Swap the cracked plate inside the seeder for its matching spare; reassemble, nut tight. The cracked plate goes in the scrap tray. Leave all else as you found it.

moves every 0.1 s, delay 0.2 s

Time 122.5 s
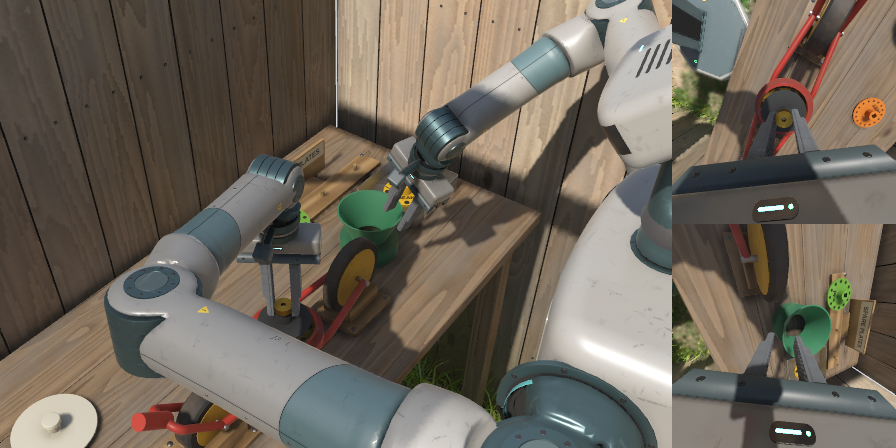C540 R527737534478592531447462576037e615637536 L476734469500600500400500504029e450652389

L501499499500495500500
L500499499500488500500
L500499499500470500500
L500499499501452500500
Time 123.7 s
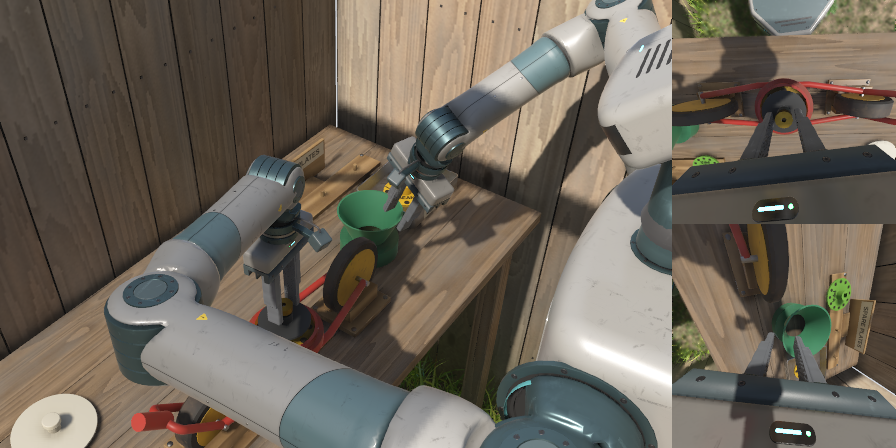C540 R527737534478592531447462576037e615637536 L476734469500600500458500409040e451654388

L500499498500427500500
L501499499500426500500
L501499499500426500500
L501499499500426500500
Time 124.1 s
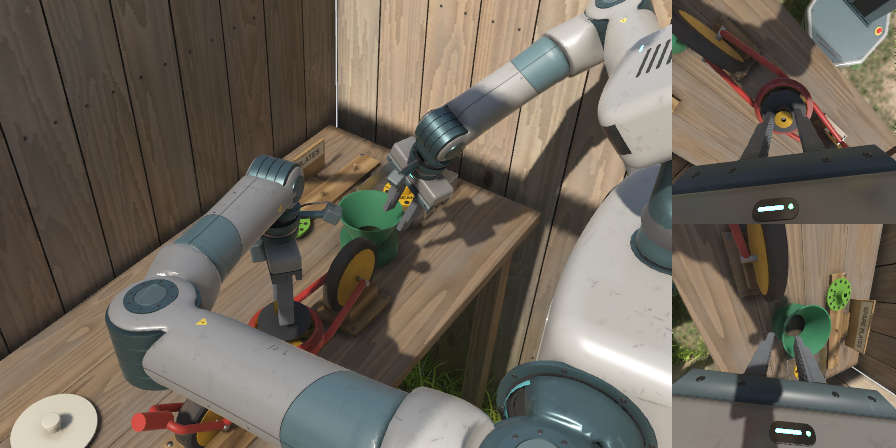C540 R527737534478592531447462576037e615637536 L476734469500600500533500405040e451656388

L500499499500427501500
L500499499501427501500
L500499498500427501500
L501500498500427500500
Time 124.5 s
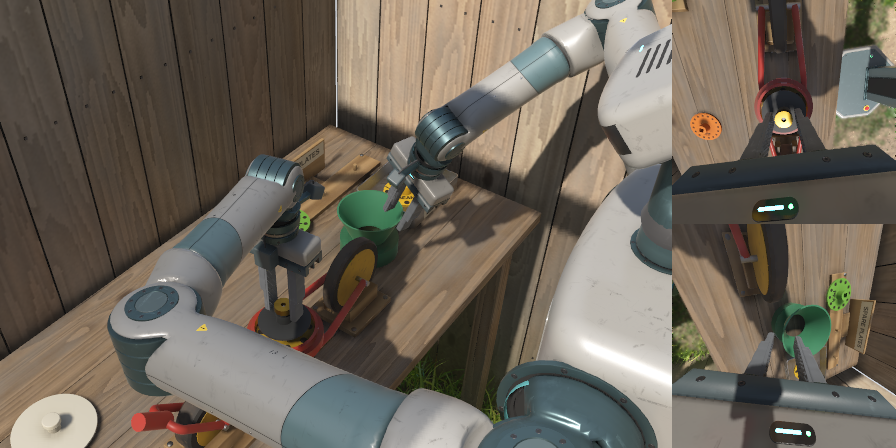C540 R527737534478592531447462576037e615637536 L476734469500600500589499455040e451658388

L501499498500427500500
L501499499501427500500
L500499498500427501500
L500499498500426500500
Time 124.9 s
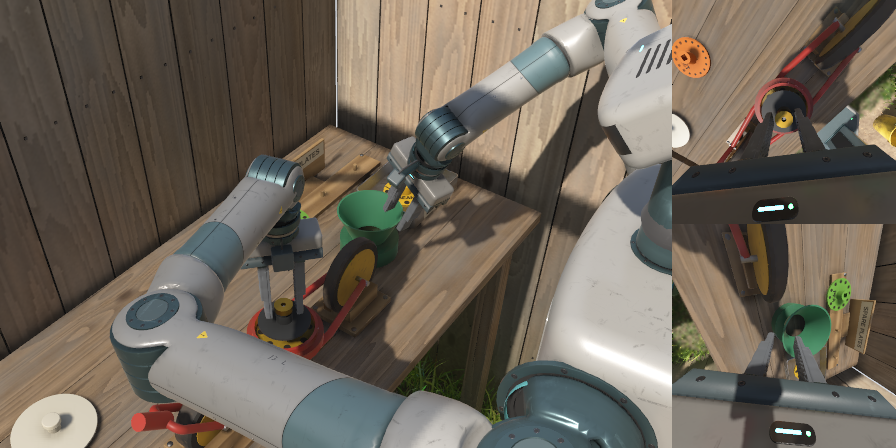C540 R527737534478592531447462576037e615637536 L476734469500600499595500530040e451661388

L500499498500426500500
L500499499500430500500
L501499499500448501500
L501499499500469500460
